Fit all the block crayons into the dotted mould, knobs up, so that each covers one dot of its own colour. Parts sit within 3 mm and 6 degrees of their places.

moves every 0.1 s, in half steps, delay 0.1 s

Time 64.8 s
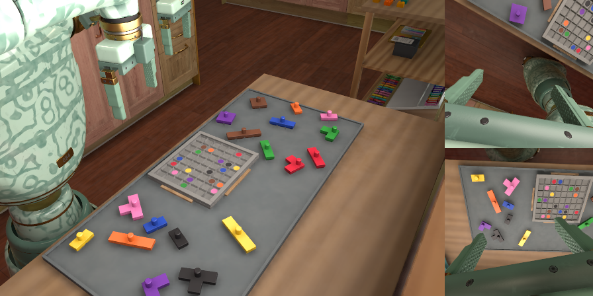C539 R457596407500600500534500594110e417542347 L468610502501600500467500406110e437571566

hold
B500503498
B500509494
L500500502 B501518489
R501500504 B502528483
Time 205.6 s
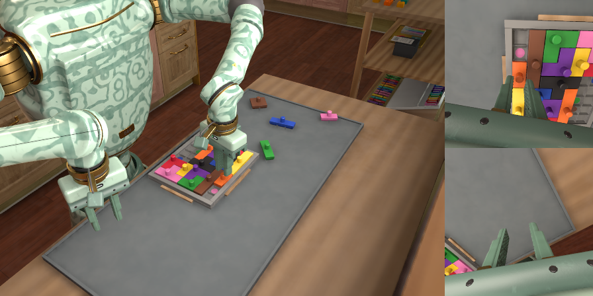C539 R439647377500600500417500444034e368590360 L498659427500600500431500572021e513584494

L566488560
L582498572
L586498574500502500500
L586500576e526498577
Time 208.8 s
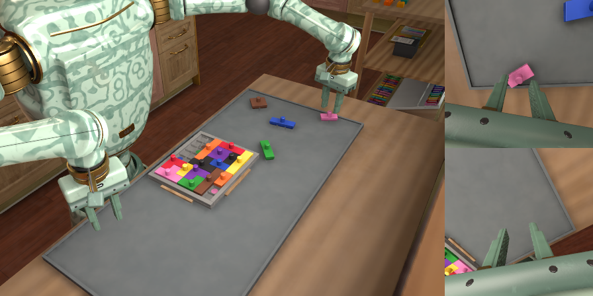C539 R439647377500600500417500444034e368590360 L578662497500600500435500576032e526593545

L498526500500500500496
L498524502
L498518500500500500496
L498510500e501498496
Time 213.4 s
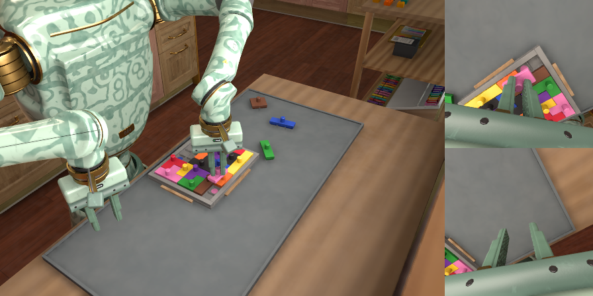C539 R439647377500600500417500444034e368590360 L492656418500600500401500488012e504576485

L493506493
L498502498
L498500502498500500500
L498498502
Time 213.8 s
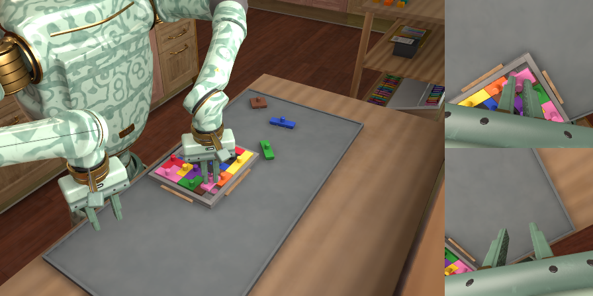C539 R439647377500600500417500444034e368590360 L489658416500600501401500484012e502578482

hold
L502500500
L502508498
L501518496500502500500
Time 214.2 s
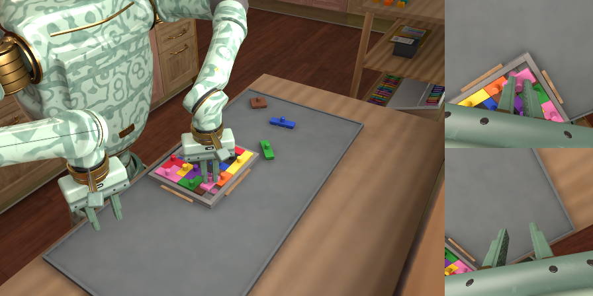C539 R439647377500600500417500444034e368590360 L489658416500600500401500484012e502578483

L500522498
L500522500
L500518500
L500512500
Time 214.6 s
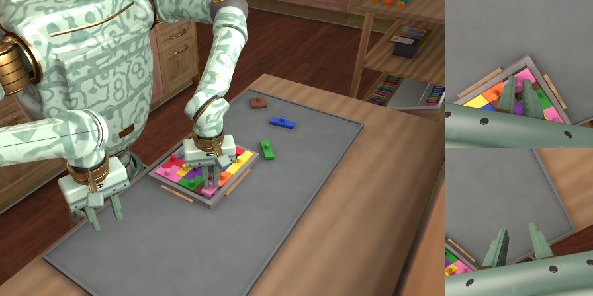C539 R439647377500600500417500444034e368590360 L490662415500600500401500485012e502581482

L499508504
L497508506
L499510504
L500510500
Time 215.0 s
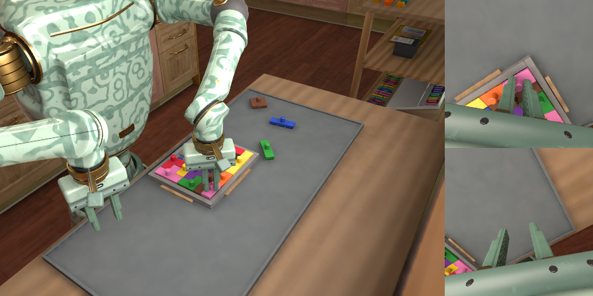C539 R439647377500600500417500444034e368590360 L490664416500600500401500485012e502582482

hold
hold
L500502500500500500506
hold
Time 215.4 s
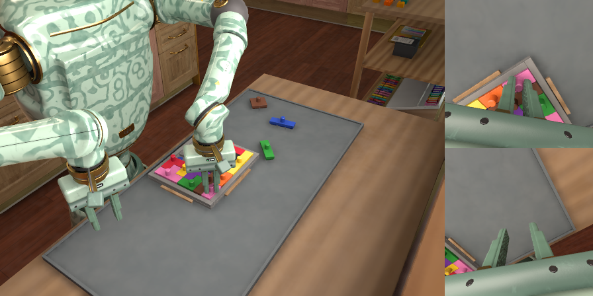C539 R439647377500600500417500444034e368590360 L490665416500600500401500485012e502583481

hold
hold
L500484500
L500466502
L507452509500502500500
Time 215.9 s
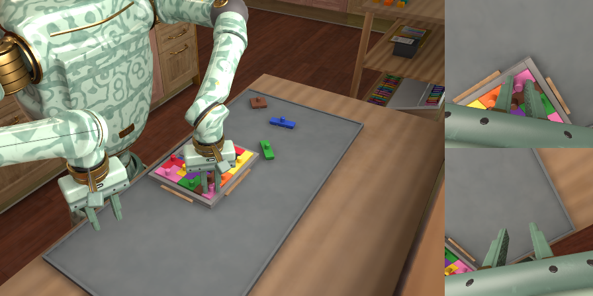C539 R439647377500600500417500444034e368590360 L490665415500600500401500485018e502583481

L517452520500504500516e513462523
L538468542500508500500
L556488563500512500500
L566498576500514500500
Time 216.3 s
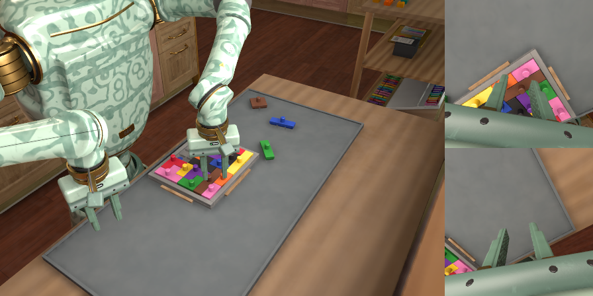C539 R439647377500600500417500444034e368590360 L493656420500600500401500488034e505576487

L569498582500516500500
L571498582500516500500
L571500582502516500500e539500582
L571504580502514502500e532504581
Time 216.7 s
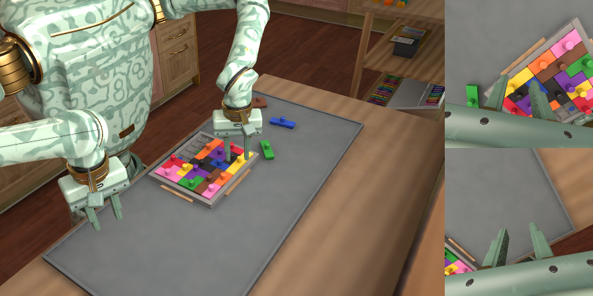C539 R439647377500600500417500444034e368590360 L508656436500600499400500499034e516575504

L570508578500514500500e528508579
L562518573500514500500
L552524562502512500500
L535524540502508500500
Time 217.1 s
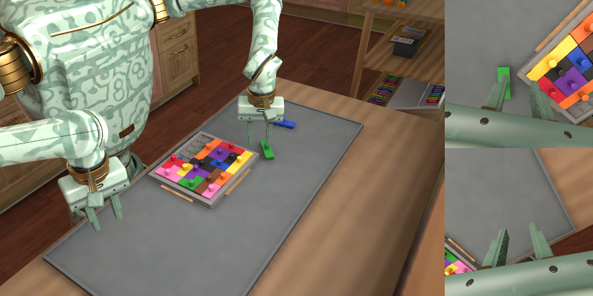C539 R439647377500600500417500444034e368590360 L522658452500600499400500509034e523577520

L519520522
hold
L500502502
L500498500
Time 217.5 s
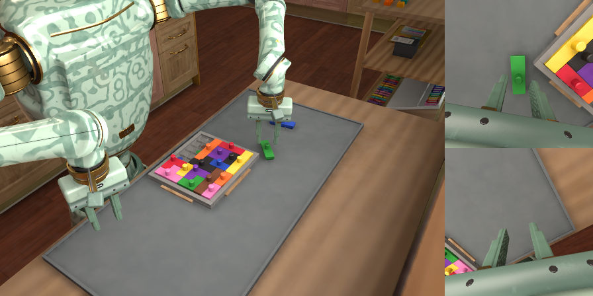C539 R439647377500600500417500444034e368590360 L527662458500600500401500513034e524580525

hold
L500500500500500500496
L500508500
L498518498500502500496
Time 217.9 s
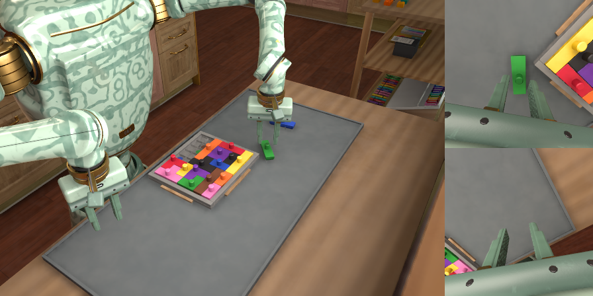C539 R439647377500600500417500444034e368590360 L527662458500600500401500513030e524580525

L498526498
L498526500500500500496
L500518502
L500510500498500500497
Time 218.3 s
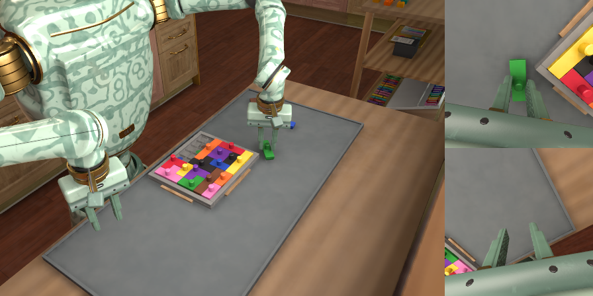C539 R439647377500600500417500444034e368590360 L527667458500600500401500513022e524583524

hold
L498506500500500500500
L498506500502500500496
hold
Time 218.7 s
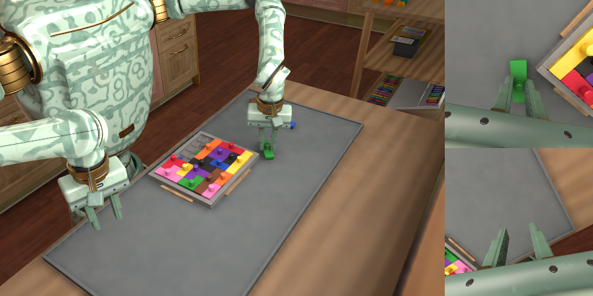C539 R439647377500600500417500444034e368590360 L527667457500600500401501513015e524584524

L500506502500500502496
hold
L500506502500500502497
hold
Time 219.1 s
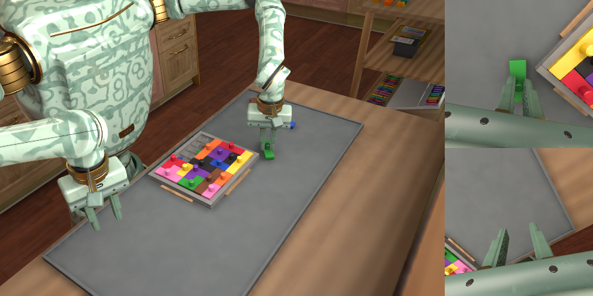C539 R439647377500600500417500444034e368590360 L527667457500600500401500514013e524584524

L498506500500500500497
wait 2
L500494502
L498480502
L494460499500502500500
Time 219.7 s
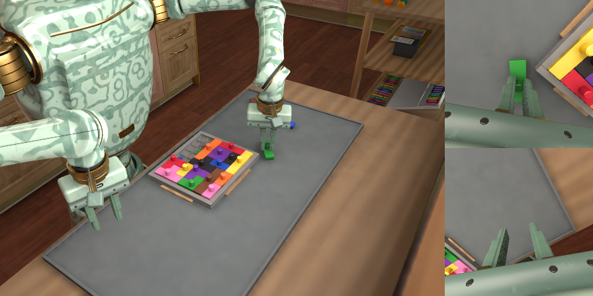C539 R439647377500600500417500444034e368590360 L527667458500600500401500514013e524584524

L482446498500506500500
L457444495500518500500
L431452495500530500500
L410468491500538500500e489468479
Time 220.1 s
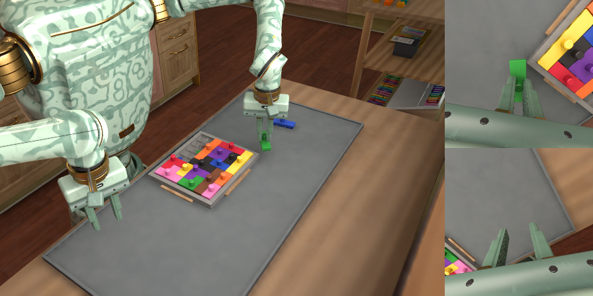C539 R439647377500600500417500444034e368590360 L523658457500600500402500519013e524578525

L400484491500540502500e491480473
L398496491500542502500e489490463
L398500491500544500500e488496457
L398500491500544500500
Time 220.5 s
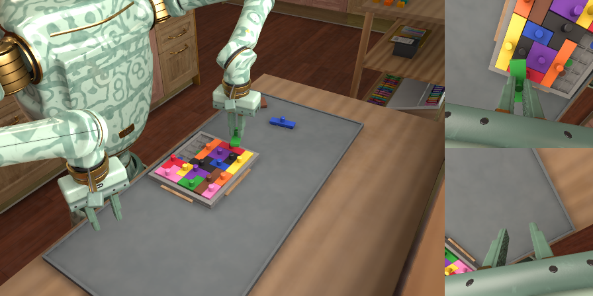C539 R439647377500600500417500444034e368590360 L504654455500600500411500546013e522573520

L400504491500542502500
L410510491500538502500
L422516492500532500500
L449516494500520500500
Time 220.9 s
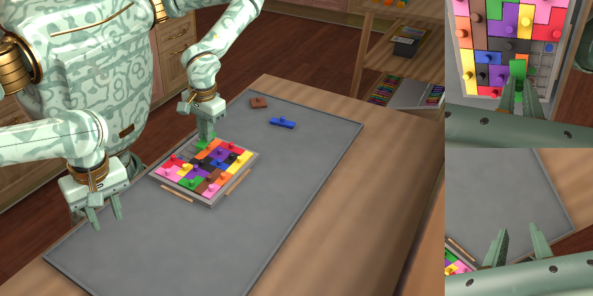C539 R439647377500600500417500444034e368590360 L483655453500600500429500570013e519573510

L471512498500510502500
L490506501
hold
L500500500
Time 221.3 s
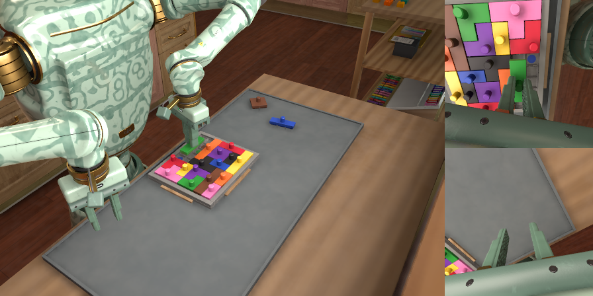C539 R439647377500600500417500444034e368590360 L476658452500600500436500577013e517575505

hold
L500500500
L498508502
L497518504
L497524504
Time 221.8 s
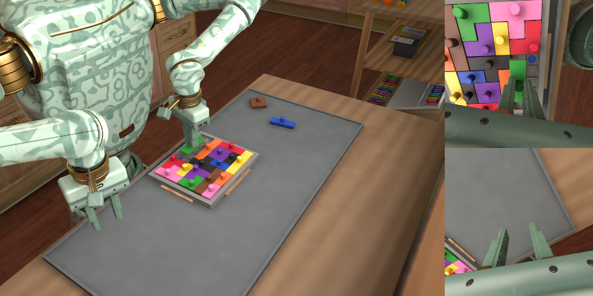C539 R439647377500600500417500444034e368590360 L476658452500600500436500577013e517576505

L498522502
L500518502
L500514500
L500512498
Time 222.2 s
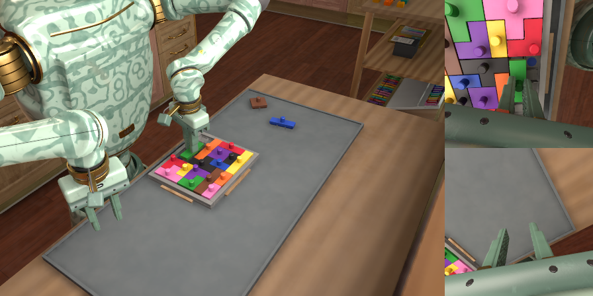C539 R439647377500600500417500444034e368590360 L476663452500600500436500577013e517579504

L500510498
L500508498
L500506500
hold
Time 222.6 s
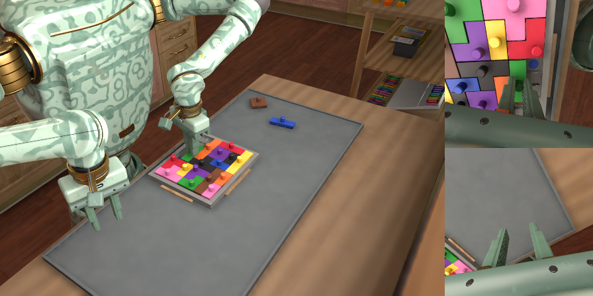C539 R439647377500600500417500444034e368590360 L476666452500600500436500577013e517581503

hold
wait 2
L500502500500500500506
hold
L500502500
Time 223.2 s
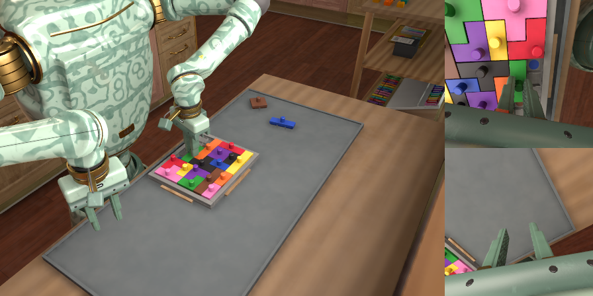C539 R439647377500600500417500444034e368590360 L476666452500600500436500577018e517581503

hold
hold
L500500500
L500484500
L502466502
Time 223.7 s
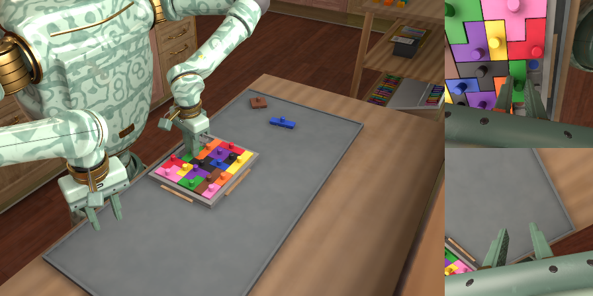C539 R439647377500600500417500444034e368590360 L476666452500600500436500577019e517581503

L509454507
L520454514500500500515
L546470526
L568488540
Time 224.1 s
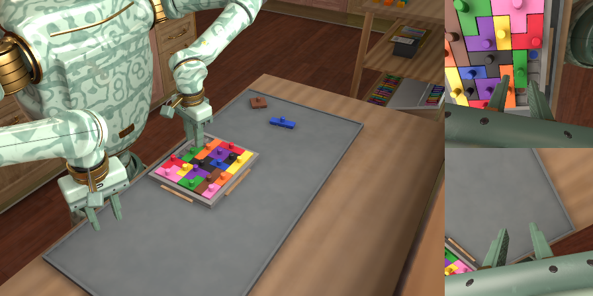C539 R439647377500600500417500444034e368590360 L479657453500600500436500577034e518575507

L583498550
L587500551
L589500551
L589500551
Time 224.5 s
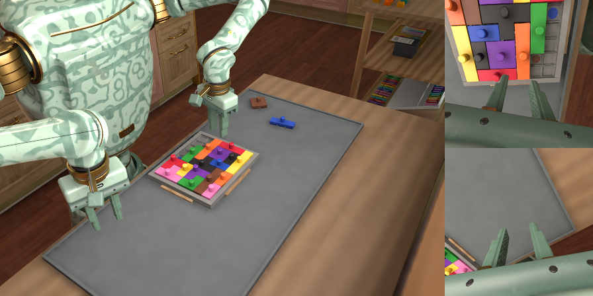C539 R439647377500600500417500444034e368590360 L496656463500600500436500577034e523576524

L589500551
L587500551
L589500551500498498500
L589500551
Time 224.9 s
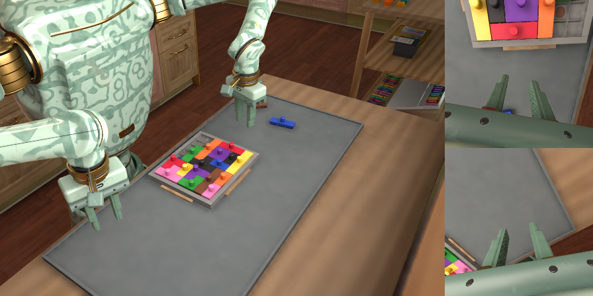C539 R439647377500600500417500444034e368590360 L515656474500600500436500577034e525579541

L589502551
L587506549500500500500
L578516544
L565524538
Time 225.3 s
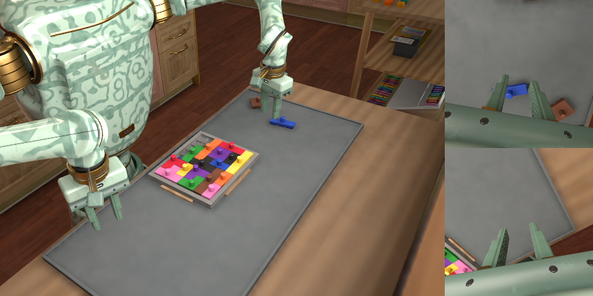C539 R439647377500600500417500444034e368590360 L533657485499600500435500576034e524583553

L543524525e498512514
L524518513e500502500
L509508505
hold
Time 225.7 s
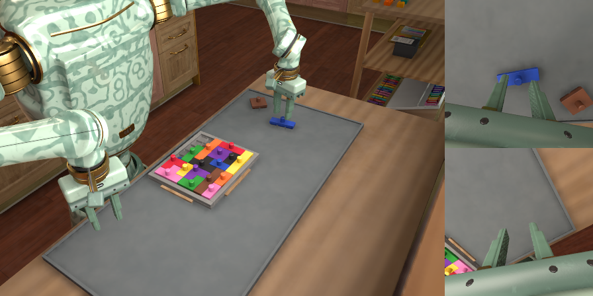C539 R439647377500600500417500444034e368590360 L542662490500600500435500576034e523586556

hold
hold
L500508500500500500496
L500520502
L500526502500500500496
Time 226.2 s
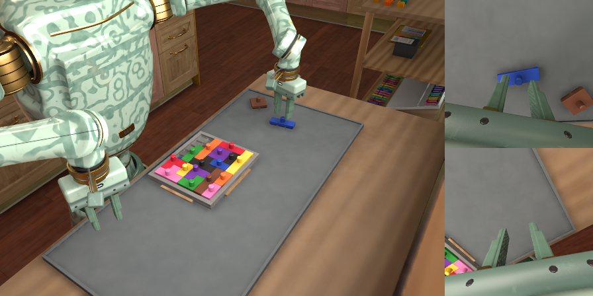C539 R439647377500600500417500444034e368590360 L542663490500600500435500576030e523586556

L500524502
L500518500500500500496
L500510500
L498504500
